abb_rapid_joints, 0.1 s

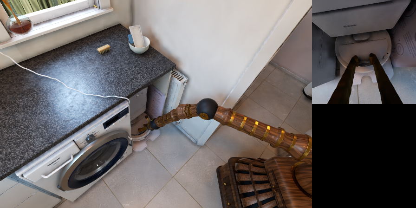R joints 28 89 62 102 -8 -86, 1013 -573 151, 33 -33 -88, -71 -71 0, 50. Camera 1001 256 1712, -6 -59 -81, -100 -2 9
MoveAbsJ [27.8,89.5,62.2,101.6,-8.0,-86.4], vmax, fine, tool0;
g_MoveTo 49.6;

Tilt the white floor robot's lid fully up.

MoveAbsJ [28.0,87.9,62.2,110.9,-8.4,-96.0], vmax, fine, tool0;
g_MoveTo 44.7;
